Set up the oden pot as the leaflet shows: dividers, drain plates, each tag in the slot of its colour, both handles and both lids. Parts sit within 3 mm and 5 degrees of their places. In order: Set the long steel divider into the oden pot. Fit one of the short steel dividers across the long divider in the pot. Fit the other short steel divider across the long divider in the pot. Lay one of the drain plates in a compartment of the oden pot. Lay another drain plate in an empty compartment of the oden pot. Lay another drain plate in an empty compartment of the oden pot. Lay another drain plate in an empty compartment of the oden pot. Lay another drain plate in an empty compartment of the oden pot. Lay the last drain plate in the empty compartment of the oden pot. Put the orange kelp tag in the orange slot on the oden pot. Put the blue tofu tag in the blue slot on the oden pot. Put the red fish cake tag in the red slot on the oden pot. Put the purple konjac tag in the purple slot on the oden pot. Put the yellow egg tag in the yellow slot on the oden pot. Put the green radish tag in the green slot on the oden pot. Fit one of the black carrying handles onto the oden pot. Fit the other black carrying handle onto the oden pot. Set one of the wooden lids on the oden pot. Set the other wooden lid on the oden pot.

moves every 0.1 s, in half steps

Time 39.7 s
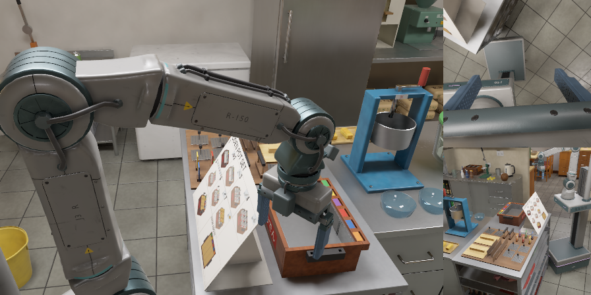C532 R531626375500600499573500431110e454545346

B500500501
B499500505
B496500514
B494500524
B492500533
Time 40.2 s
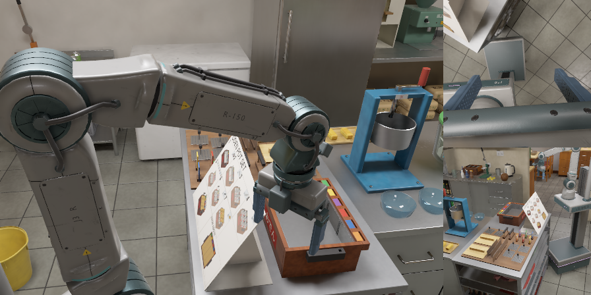C532 R529626377500600500576500434110e453545345

B490500540
B487499548
R499500498 B485499555
B484499561
B483498566
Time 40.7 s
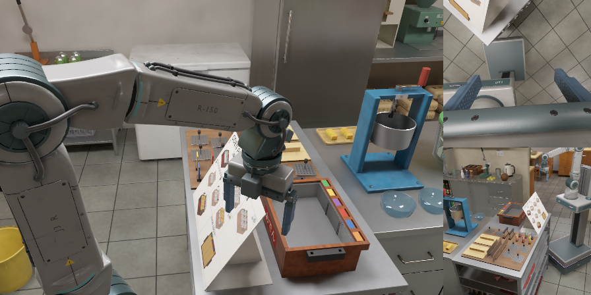C532 R516626387500600499587500450110e447545341

B481498572
B480498576
B479498578
B478497581
B478497583
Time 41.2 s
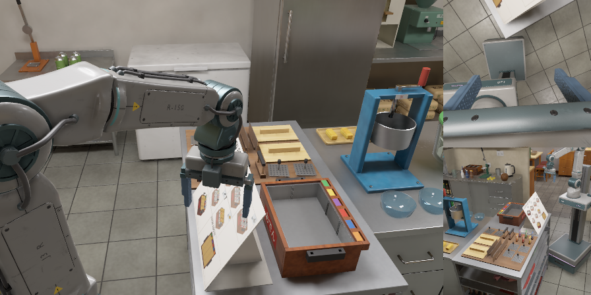C532 R498626395499600500597501474110e440545331

B478497584
B478497583
B478497582
B479497580
B480497578
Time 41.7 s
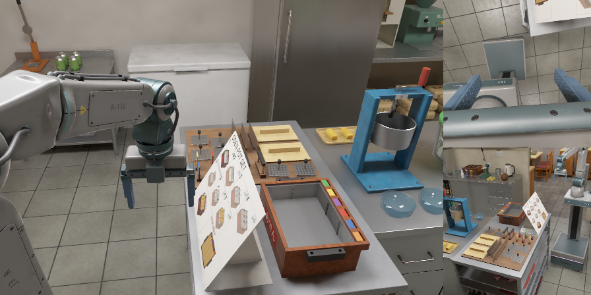C532 R467626398500600500600500508110e437545319

B481497575
B482497570
B483497564
B485497558
B487498551
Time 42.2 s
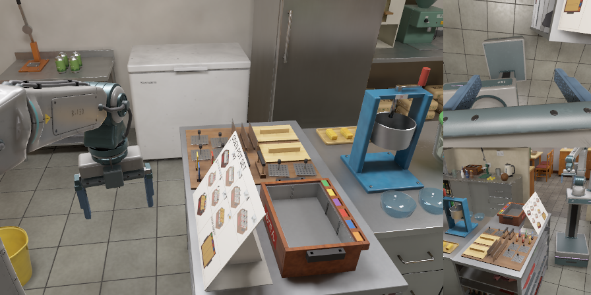C532 R448626393500600500595500532110e437545309

B489498545
B491498538
R502500499 B493498531
B495498523
B497498516
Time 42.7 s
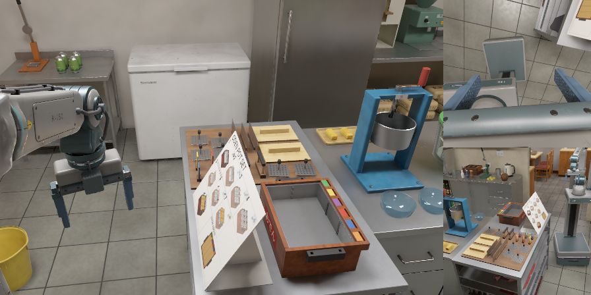C532 R440626389500600500590500543110e439545304

R501500502
B504499504
B511499502
B518499503
B524499506
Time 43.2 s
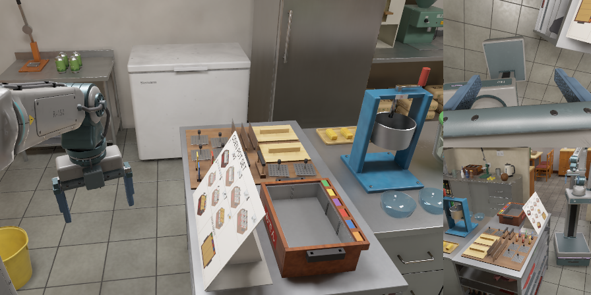C532 R440626394500600500591500541110e437545307

B529499508
B535500509
B541500509
B547500506
B552500501
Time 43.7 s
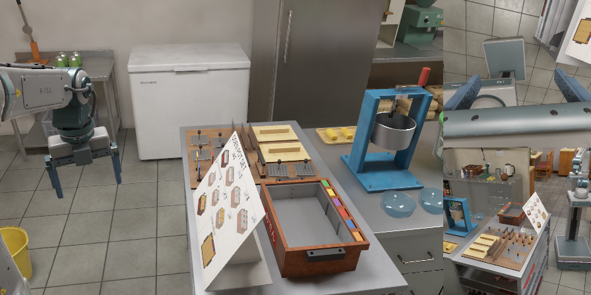C532 R430625411501600500591499541110e429545325

B556500500
B560501502
B564501500
B568501499
B571502497
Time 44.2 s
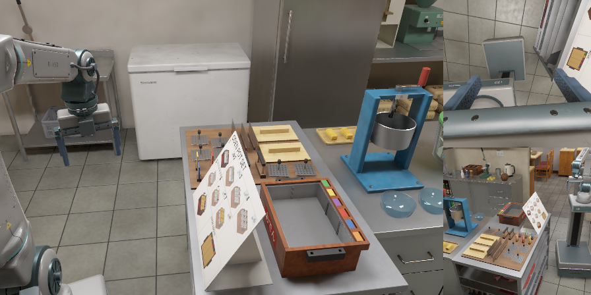C532 R421626444500600499592500538110e417545357

B573502496
B575502493
B576501490
B577501489
B576501489
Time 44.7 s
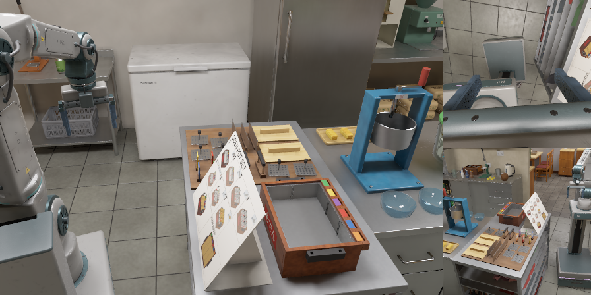C532 R411626477500600499593500536110e402545391

B575501490
B574501488
R507502503 B573500488
B571500489
B568500489
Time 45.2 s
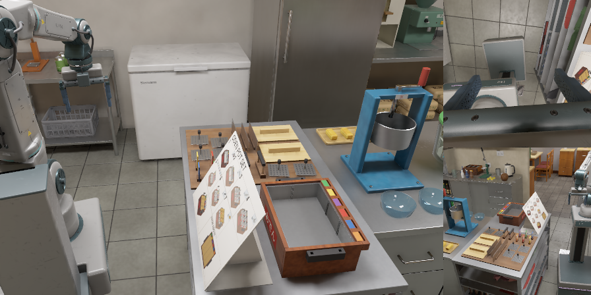C532 R398626515500600500594500533110e389545427

B564500491
B560500491
B555500492
B551500493
B546500493
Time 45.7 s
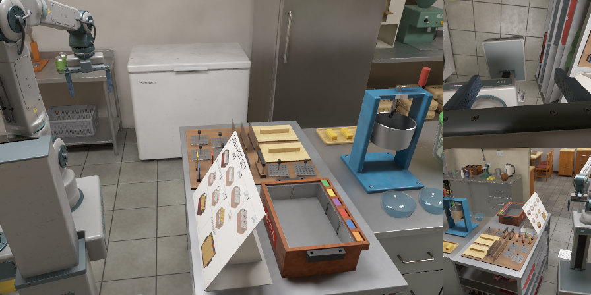C532 R391626543500600500595500531110e379545456

B540500494
B534500495
B528501496
B522501497
B515501497
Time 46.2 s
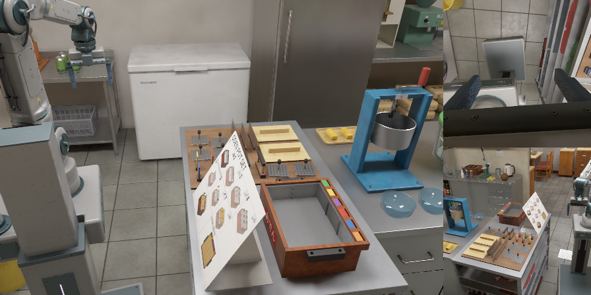C532 R388626558500600499596500529110e374545472

B508501498
hold
hold
hold
hold
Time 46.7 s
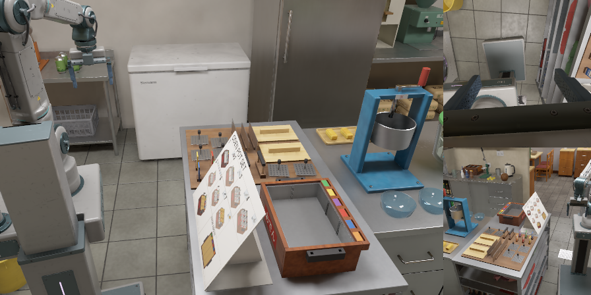C532 R388626559500600500596500529110e374545474

B500500500
B500500497
B501500491
B502500484
B503500476
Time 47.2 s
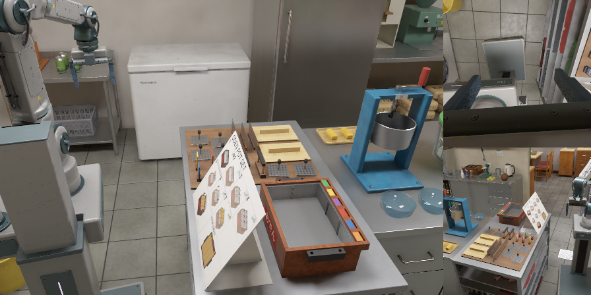C532 R390626559500600500597500526110e374545475

B504500470
B505500464
B505500458
R503500500 B506500452
B506500446
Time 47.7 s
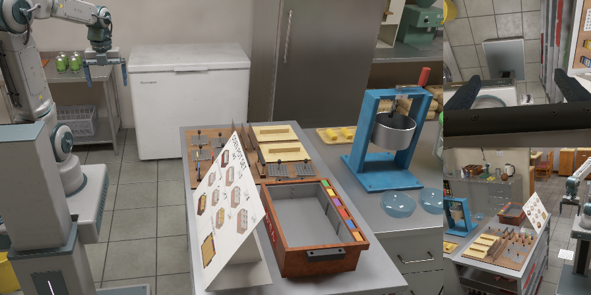C532 R402626558500600500599500512110e374545477

B507500441
B508499435
B509499431
B509499426
B510499422
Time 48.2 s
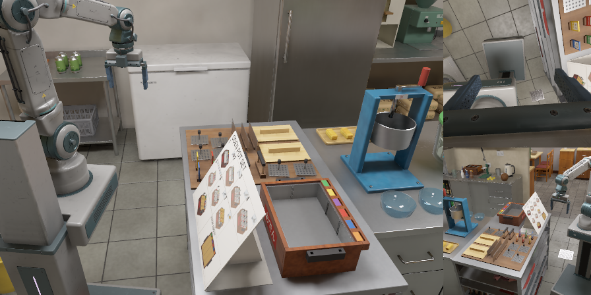C532 R422626553500600499599500488110e375545481

B510499419
B510499416
B511499413
B511499411
B511499410
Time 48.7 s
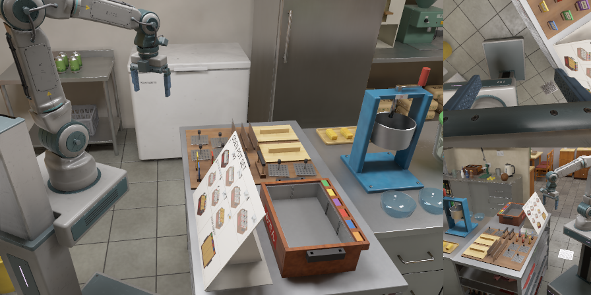C532 R442626542500600500593500462110e378545486

B511499409
B512499408
B512499408
B511499409
B511499411
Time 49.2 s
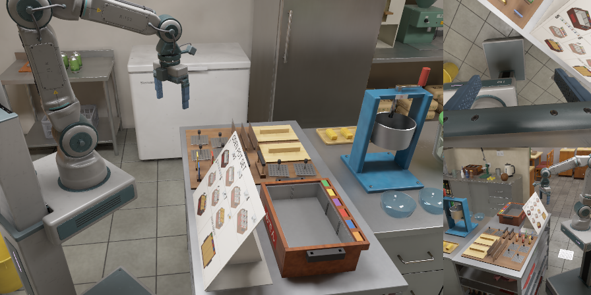C532 R463626521500600500574500432110e382545490

B511499413
B510499415
B510499417
B510499420
B510499425
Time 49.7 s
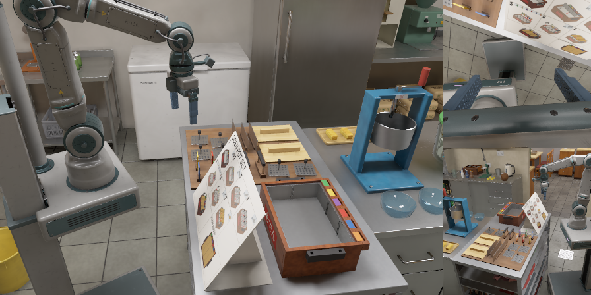C532 R473626498500600500550500414110e388545492

B509499429
B508499434
B507499438
B507499444
B506499450
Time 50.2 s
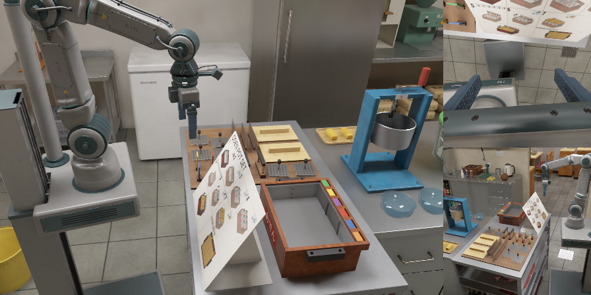C532 R476626481500600500531500405110e392545493

B506499456
B505499462
B504499468
B503499475
R498500501 B502499481
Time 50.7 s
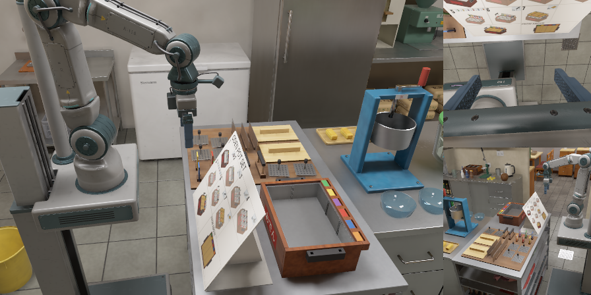C532 R477626469500600500518500402110e394545493

B501499488
R501500502 B501500494
hold
hold
hold
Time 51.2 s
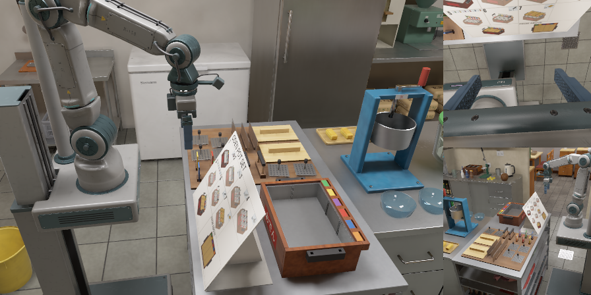C532 R477626468500600500516500401110e395545493

hold
B503500499
B514500497
B529500495
B540500495
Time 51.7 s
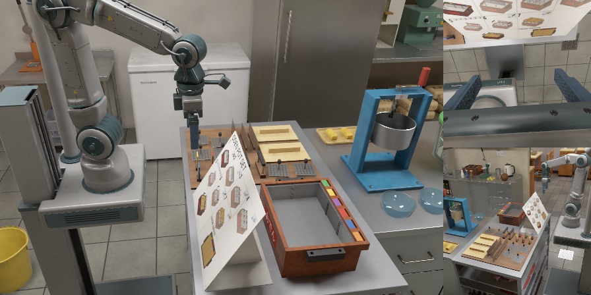C532 R481626468500600500515500401110e400545494

B540500495
B528500496
hold
hold
hold
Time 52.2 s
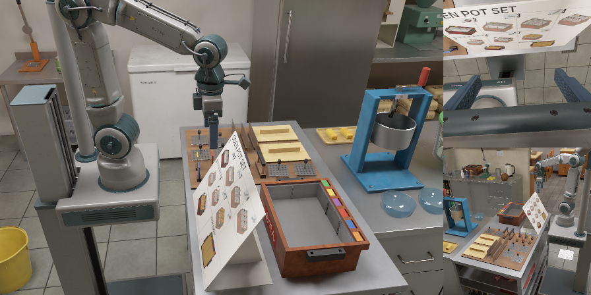C532 R493626469500600500514500401110e412545495

hold
hold
hold
hold
hold
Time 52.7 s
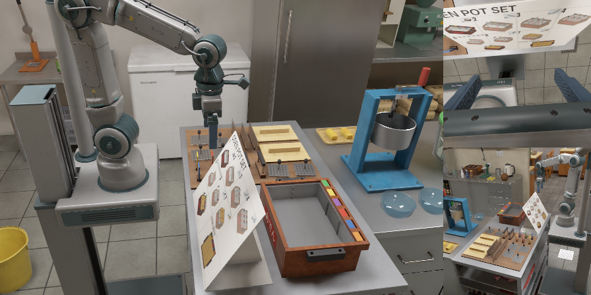C532 R493626469500600500514500401110e412545495

R502484506500500500460
R503472518500498500460
R507474544500494500460
R511490568500490500462
R516508589500482500500
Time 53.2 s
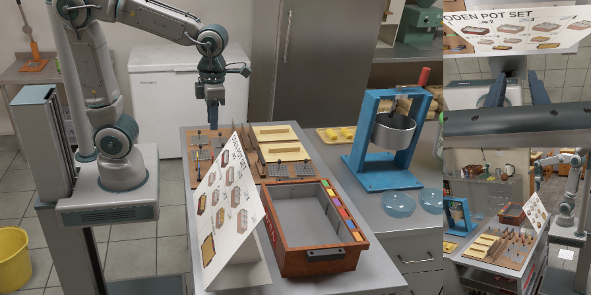C532 R495622479500600500519500402032e410546496

R517520601500476500500
R519530607500470500500
R519534607500468500500
R518538602502466499500
R517540601502466499500
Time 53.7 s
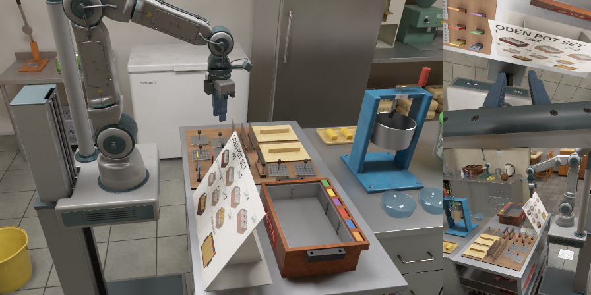C532 R500630506500600499546499411032e415545496

R517540601503466500500
R518540602501468502500
R520540601500468500500
R520540601502468499500
R518540602502466499500
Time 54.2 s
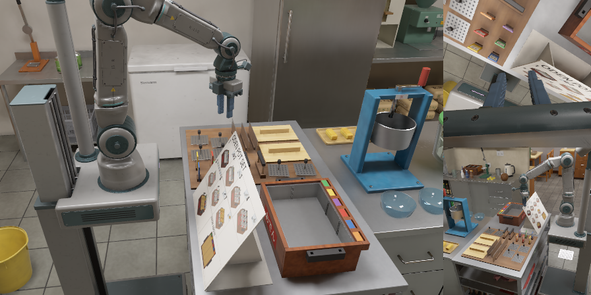C532 R505641532499600499570500428032e429545500

R518538602502466499500
R517540601502468499500
R517540601502468499500
R517540601500468500500
R518538602500466500500
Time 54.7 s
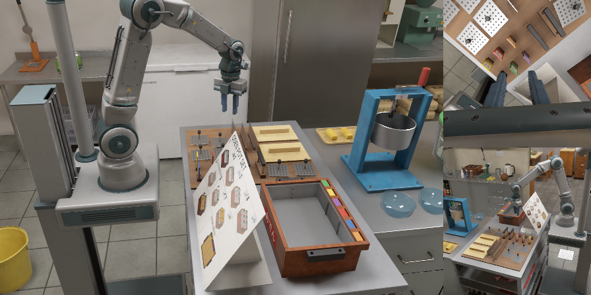C532 R509651559500600499588500452032e447549509

R518538602502466499500
R517540601502468499500
R517542601502468499500
R517542601500468500500
R516546599500468500500
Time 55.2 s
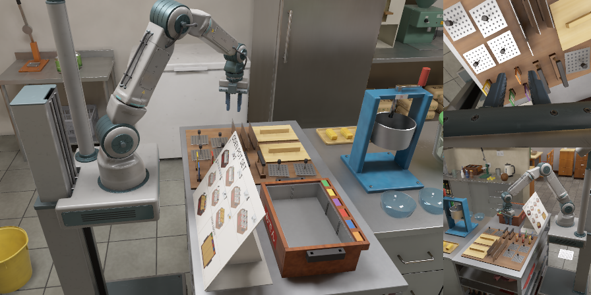C532 R514662585500600499598500480032e464560524

R516550596502466499500
R516560589502466499500
R516566582502468499500
R512572570502474499500
R509574555502480499500
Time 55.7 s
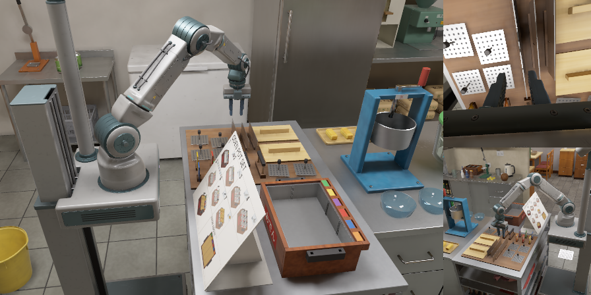C532 R518677605500600500600500505032e477576539

R507572534500488500500
R505564518500494500500
R503548508
R500530503502498499500
R498514501
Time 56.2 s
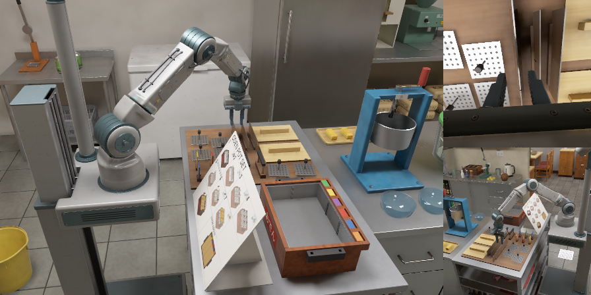C532 R519692610500600500599500512032e481585546

hold
hold
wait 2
R503516498
R507534495
R508552494
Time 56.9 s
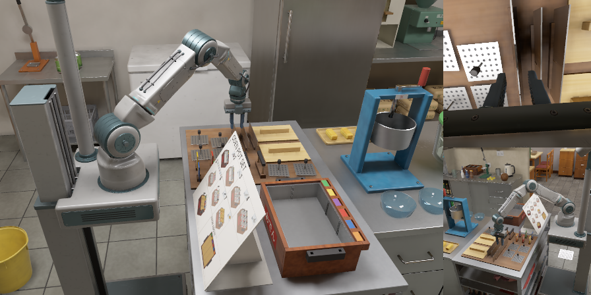C532 R520697610500600500599500512032e482587547

R507558495
R502558496
R499550498
R500536500500500500500
R500524500
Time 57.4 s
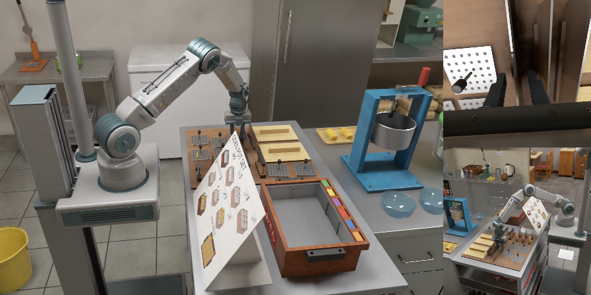C532 R520709609500600500599500512032e486594550

hold
R500504500
hold
hold
hold
R499500498500500500468
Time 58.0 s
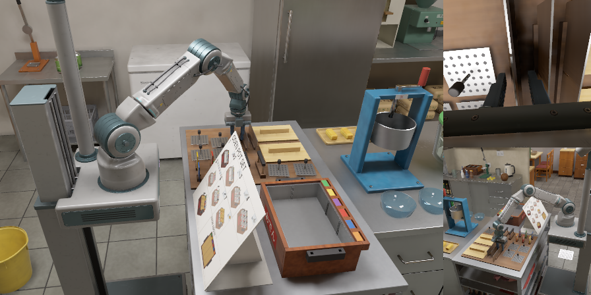C532 R520711609500600500599500512030e486596550

hold
hold
hold
R502490499
R502474499
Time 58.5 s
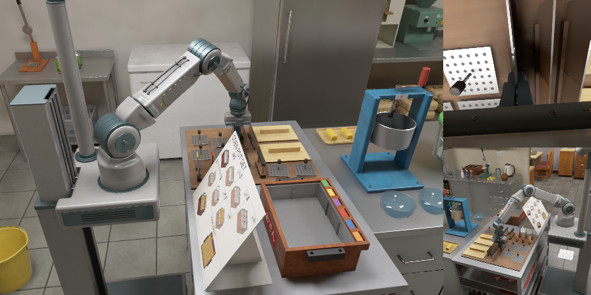C532 R520710609499600500599501512002e486595550

R502450496
R503430490
R507420478
R512424465
R518432446
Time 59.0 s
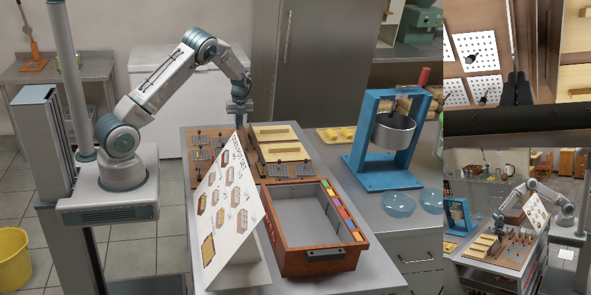C532 R521694605500600500599500512002e483585543

R523444432
R527454420
R530464408
R535474400
R536484394
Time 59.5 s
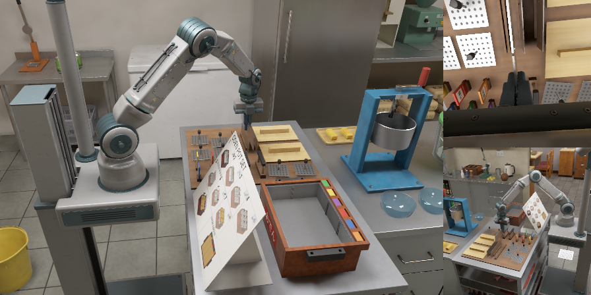C532 R529683581500600500599500512002e482574528

R536488394
R536490394
R536492394
R537492393
R537492393
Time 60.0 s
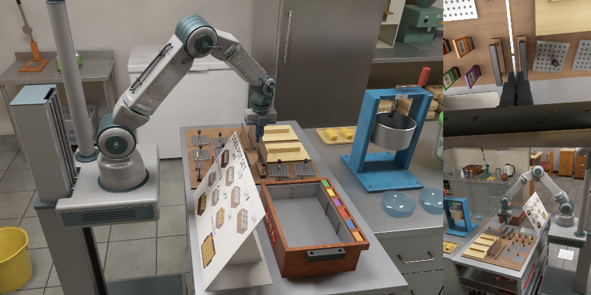C532 R538681553500600501599500512002e482569512

R536492394
R537492393
R536492391
R536492391
R536492394
